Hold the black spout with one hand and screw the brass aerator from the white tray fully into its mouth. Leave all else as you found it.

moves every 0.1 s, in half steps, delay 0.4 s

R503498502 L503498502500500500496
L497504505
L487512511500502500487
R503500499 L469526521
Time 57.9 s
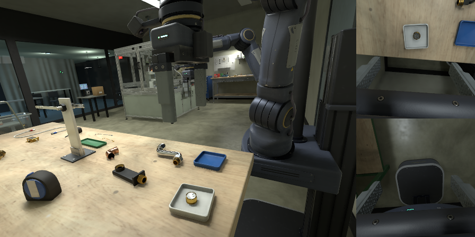C515 R516530476500600500550500587110e592463494 L504518322500600500550500587110e569456366

L451540532500504500481
L438554543500506500500
L427564550499506502488
L423566553499506502500
L422566554502506501491
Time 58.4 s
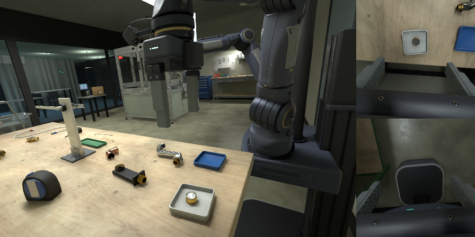C515 R516530476500600500550500587110e592463494 L498524327501600500551500586084e566457364

L424566551502506501500
L424566551501506503497
L433558544499504502500
L442550540
L458536529499502502500
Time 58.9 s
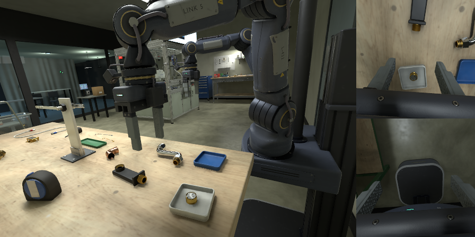C515 R516530476500600500550500587110e592463494 L477542340501600500556499583063e551463358

L475524520
L490512510
L498502503
L502498501
hold
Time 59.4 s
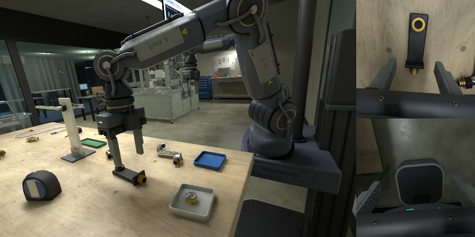C515 R516530476500600500550500587110e592463494 L464553349500600500558500582060e538469356

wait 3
L504496500
hold
L504496500
hold
hold
L501504503
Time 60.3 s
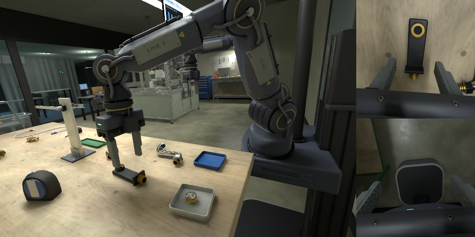C515 R516530476500600500550500587110e592463494 L463554349500600500558500582060e537470356

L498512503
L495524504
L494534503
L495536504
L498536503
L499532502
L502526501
